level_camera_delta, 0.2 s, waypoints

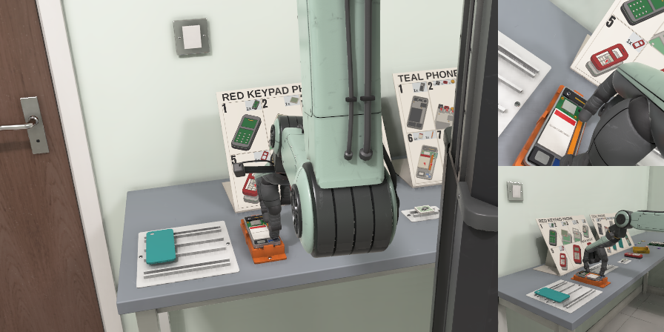R 13 504 943, -4 100 0, -16 -1 99, 33, tips 19 21 148, 20 92 150, 8 54 76, -14 51 68. Base. Camera 1350, -2 37 93, 100 6 0

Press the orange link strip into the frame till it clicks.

R500502499500500500485t501508499i501492499m500500501r500500501 B500500500
